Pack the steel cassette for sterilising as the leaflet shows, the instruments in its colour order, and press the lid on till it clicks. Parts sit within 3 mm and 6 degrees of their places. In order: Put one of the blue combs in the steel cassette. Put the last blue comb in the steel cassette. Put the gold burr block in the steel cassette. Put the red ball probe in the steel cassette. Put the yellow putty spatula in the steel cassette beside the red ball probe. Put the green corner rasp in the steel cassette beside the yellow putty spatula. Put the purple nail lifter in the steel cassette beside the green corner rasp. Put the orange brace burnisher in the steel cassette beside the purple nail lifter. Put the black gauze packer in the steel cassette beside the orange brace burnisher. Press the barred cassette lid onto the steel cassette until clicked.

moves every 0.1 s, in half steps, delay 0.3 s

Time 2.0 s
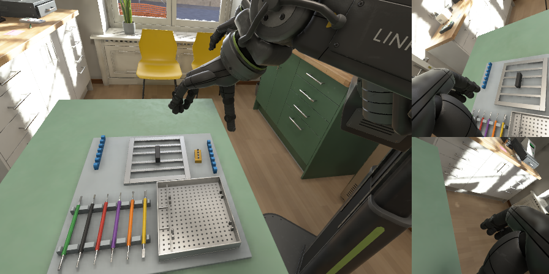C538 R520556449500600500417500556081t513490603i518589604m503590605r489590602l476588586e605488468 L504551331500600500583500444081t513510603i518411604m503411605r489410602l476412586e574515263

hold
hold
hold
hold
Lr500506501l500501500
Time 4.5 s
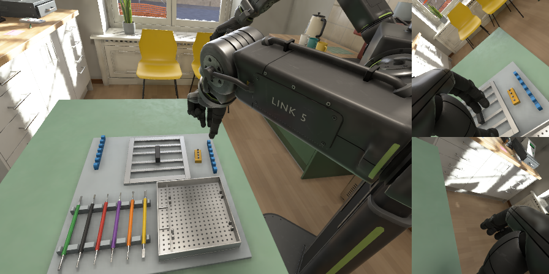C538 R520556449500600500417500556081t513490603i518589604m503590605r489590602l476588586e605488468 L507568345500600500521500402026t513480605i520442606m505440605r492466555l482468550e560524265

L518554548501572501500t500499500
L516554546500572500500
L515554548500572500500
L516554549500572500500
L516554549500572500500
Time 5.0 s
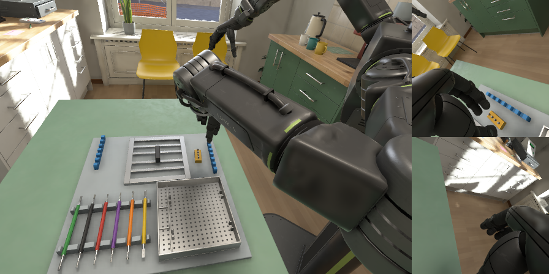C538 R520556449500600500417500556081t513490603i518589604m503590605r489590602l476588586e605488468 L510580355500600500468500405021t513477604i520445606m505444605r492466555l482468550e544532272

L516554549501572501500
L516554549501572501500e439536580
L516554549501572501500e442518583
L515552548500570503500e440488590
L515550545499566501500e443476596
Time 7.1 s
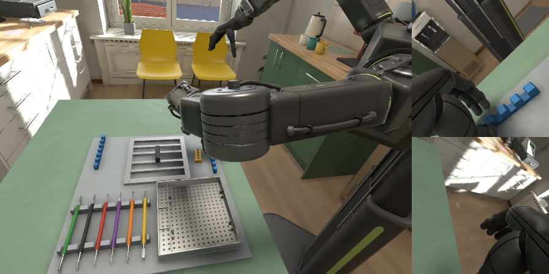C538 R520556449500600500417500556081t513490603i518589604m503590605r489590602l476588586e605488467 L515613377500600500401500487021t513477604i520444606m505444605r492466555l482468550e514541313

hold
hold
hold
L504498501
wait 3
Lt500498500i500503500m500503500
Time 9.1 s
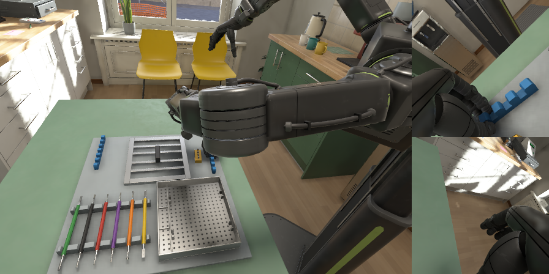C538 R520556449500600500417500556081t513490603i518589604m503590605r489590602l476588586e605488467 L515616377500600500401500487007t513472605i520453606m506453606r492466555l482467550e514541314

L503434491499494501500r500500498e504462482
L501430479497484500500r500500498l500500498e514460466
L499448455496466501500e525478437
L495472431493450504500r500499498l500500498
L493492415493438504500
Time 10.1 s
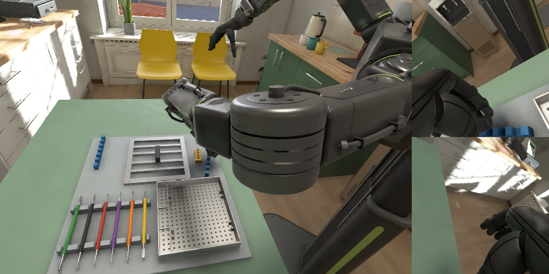C538 R520556449500600500417500556081t513490603i518589604m503590605r489590602l476588586e605488467 L514603364498600497410496457000t513465603i519457605m505456604r492466549l482467545e523535293

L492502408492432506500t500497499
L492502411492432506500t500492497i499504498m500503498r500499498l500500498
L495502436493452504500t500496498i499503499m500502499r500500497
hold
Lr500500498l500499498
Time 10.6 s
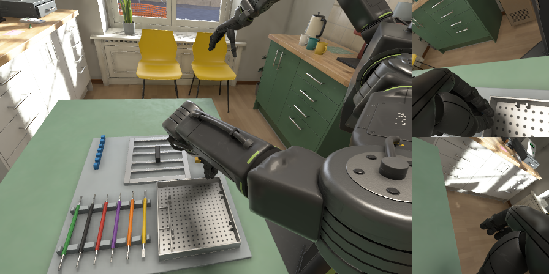C538 R520556449500600500417500556081t513490603i518589604m503590605r489590602l476588586e605488468 L511604343498599489446489417000t513465605i520457605m505457605r492467555l482467550e541538274

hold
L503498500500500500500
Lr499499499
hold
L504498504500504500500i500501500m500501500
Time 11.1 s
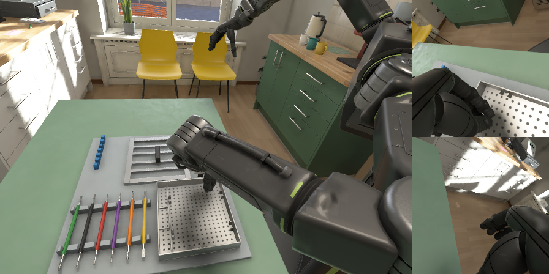C538 R520556449500600500417500556081t513490603i518589604m503590605r489590602l476588586e605488468 L510604334499599485465486407000t512465604i520458605m505458605r492466552l482467547e550539269

L505500518501518499500t500501500i500497500m500496500r500500501l501500501
L505502535503534497500t500508501i501491501m500491501r500501503l500500501
L506504551504550496500t500511501i501488501m500488501r500501504
L508504561506562494500i500490500l500500501
L508504566507568496500m500495500l500500501
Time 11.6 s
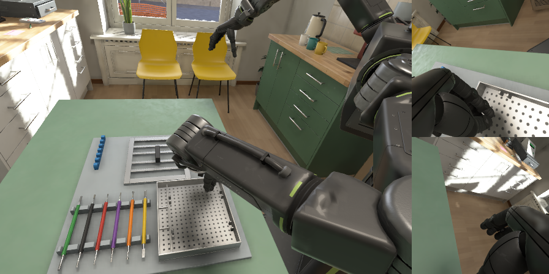C538 R520556449500600500417500556081t513490603i518589604m503590605r489590602l476588586e605488468 L510604335499599486462486408000t513465604i520457606m505457605r491465551l482466547e549539269

L509504571507570496500l500500501
L509504571507570496500l500500501
L509504571506570494500
L509504571507570493500e429492590
L511504569508572494500e433490597
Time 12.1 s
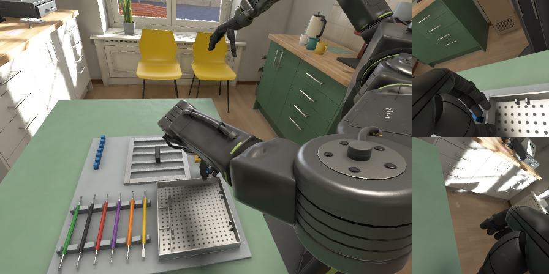C538 R520556449500600500417500556081t513490603i518589604m503590605r489590602l476588586e605488468 L511606348497599490426491433018t512476605i520446605m505445606r491467555l482466548e534537281

Re496502499 L508504569508572494500e441482604
L508502566507568496500e449482604
L507502559506560497500e459484597
L508500547503546497500e471480581
L506500528501528499500
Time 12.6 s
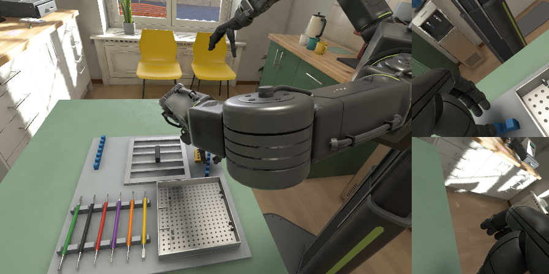C538 R520556449500600500417500556081t513490603i518589604m503590605r489590602l476588586e605488467 L513607363498600497402498479018t513476605i520446605m505445605r491466555l481466549e519535300

hold
L503498503501504501500
hold
hold
L500516503500498500500m500501500
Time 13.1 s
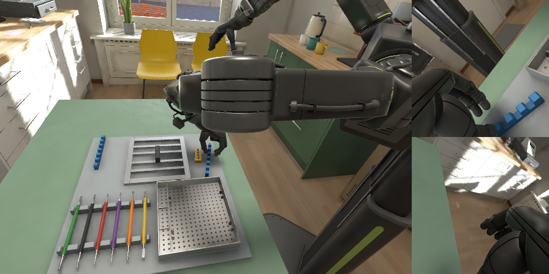C538 R520556449500600500417500556081t513490603i518589604m503590605r489590602l476588586e605488467 L513608372500600500400500509018t513476605i520446605m505445605r491466555l481466549e513532315

L497532506
L499544504500496500500
L500544503500498500500
L501530501
hold
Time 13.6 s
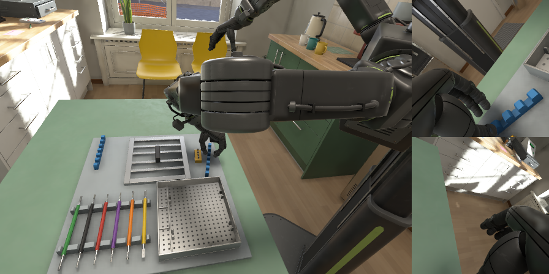C538 R520556449500600500417500556081t513490603i518589604m503590605r489590602l476588586e605488467 L513609372500600500400500510018t513476605i520446605m505446605r491466555l481466549e513533316

hold
L503500500
hold
hold
Lt500494500i500505500m500505500l501501501
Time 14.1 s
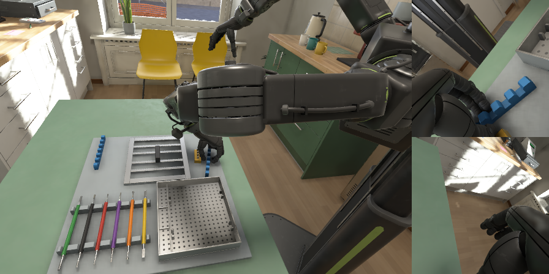C538 R520556449500600500417500556081t513490603i518589604m503590605r489590602l476588586e605488467 L513616372500600500400500509018t512476605i520446605m505446605r491466555l481466549e512536317

hold
Lt500494500i500505500m500506500
Lt500492499i500506500m500506500
Lt500491499i500506500m500506500
Lt500494499i500506500m500501499
Lt500493498i500502499m500503498
Lt501489496i499503498m500504497r500499499l500500499
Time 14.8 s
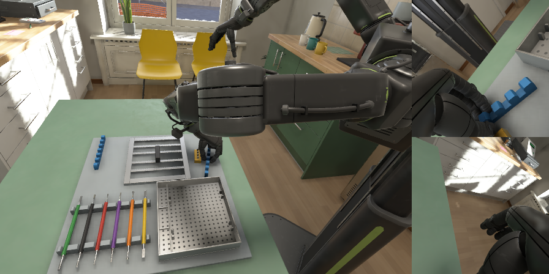C538 R520556449500600500417500556081t513490603i518589604m503590605r489590602l476588586e605488467 L513616372500600500400500509008t512473606i520452606m505453606r491467555l482467550e512536317

L503488500t501488496i499503498m500505498r500500497l500500498
L504464501t501487496i499504498m500505498e501484496
L503444494500494500500t501489497i499505498r500500498l501500498e507472479
L503432483499484501500m499506498r500500498l501499498e511468466
L501444465497468503500
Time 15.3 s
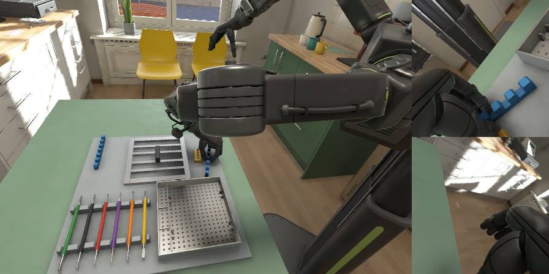C538 R520556449500600500417500556081t513490603i518589604m503590605r489590602l476588586e605488467 L513615372500600500400500509006t513471605i520453606m506453606r491466554l482467548e512536317

L499466446494452503500r500500498l500500498
L498486434493440504500
L498496428493434504500r500499498l500500498
L496498427493432504500
L496498427493432504500
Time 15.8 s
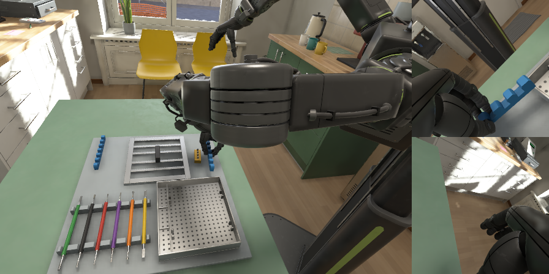C538 R520556449500600500417500556081t513490603i518589604m503590605r489590602l476588586e605488467 L512604366498600498401498489006t512472605i520453605m505453606r492466551l482467546e516531307

L496498427492432506500
L498498428492432506500r500499499l500499499
L498498428492432506500
L496498427493432507500
L496500427493432507500
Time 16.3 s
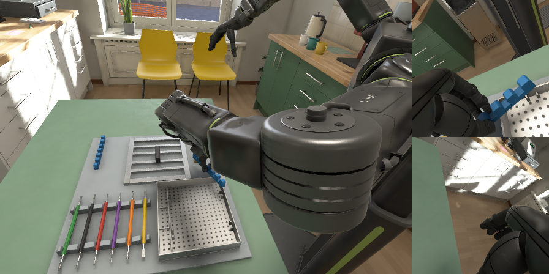C538 R520556449500600500417500556081t513490603i518589604m503590605r489590602l476588586e605488468 L511604350497600492419493442006t512472605i520453605m505453606r492465549l482466544e528534286

L495498425492432506500
L496498427493432504500
L496498427493434504500
L496500427493434507500e586526463
L495498425493434507500e583522469
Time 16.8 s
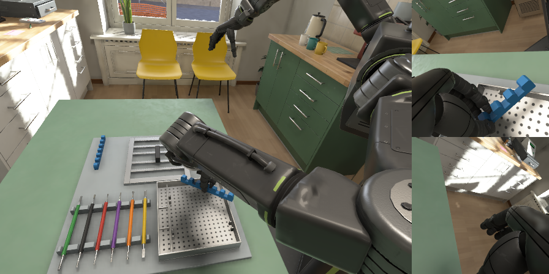C538 R520556449500600500417500556081t513490603i518589604m503590605r489590602l476588586e605488468 L509604334498599485457486411006t512472605i520453605m505453606r492465548l482465543e546540271

L496504432493438507500e573518476
L496514441493446504500
L498516456494460503500
L501512476
L503504491499490501500
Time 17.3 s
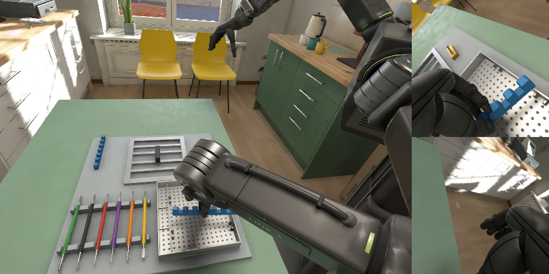C538 R520556449500600500417500556081t513490603i518589604m503590605r489590602l476588586e605488468 L508604319502598482500482402006t513472605i520453605m505453606r492465548l482465543e564545263

hold
hold
hold
L500510503493502507500
L501520504490504513500
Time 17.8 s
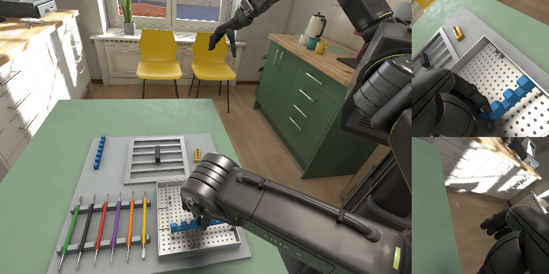C538 R520556449500600500417500556081t513490603i518589604m503590605r489590602l476588586e605488468 L508607314504598480518480404006t513472605i520453605m505453606r492465548l482465543e569545262

L503524506490502513500
L504520504
L506516503497500503500
L507514501
L504510504
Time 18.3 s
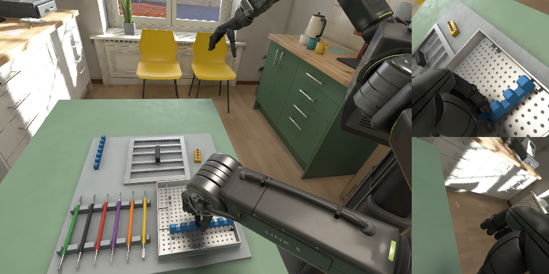C538 R520556449500600500417500556081t513490603i518589604m503590605r489590602l476588586e605488468 L507610314499597475518476405006t513472605i520453605m505453606r492465548l482465543e569545262

L503506506503500500500
L503506503514500503500
L503508497526500505500
L504510493531500508500e541528495
L504512493530500507500
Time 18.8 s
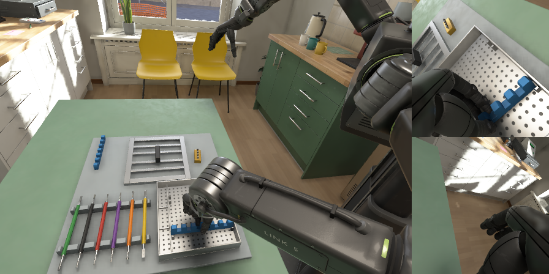C538 R520556449500600500417500556081t513490603i518589604m503590605r489590602l476588586e605488468 L508613315498597476518476405006t513472605i520453605m505454606r492465548l482465543e568544262

L503510494521500504500
hold
L501506499504500501500
hold
hold
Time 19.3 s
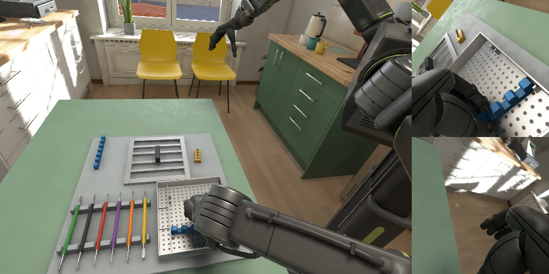C538 R520556449500600500417500556081t513490603i518589604m503590605r489590602l476588586e605488468 L508614315494600494518495402006t512472605i520454605m505454605r492465548l482465543e575549261

L501488499
L501472499
L501458501
L504454501
L504466501
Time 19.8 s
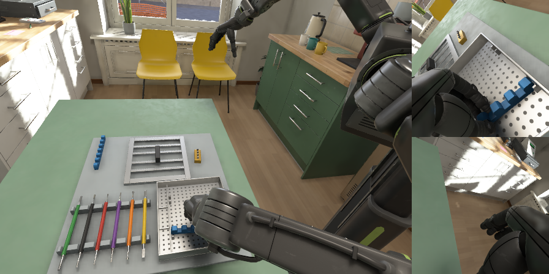C538 R520556449500600500417500556081t513490603i518589604m503590605r489590602l476588586e605488467 L508614314494600495518496402006t512472605i520454605m505454606r492465548l482465543e575549261

hold
hold
hold
hold
hold
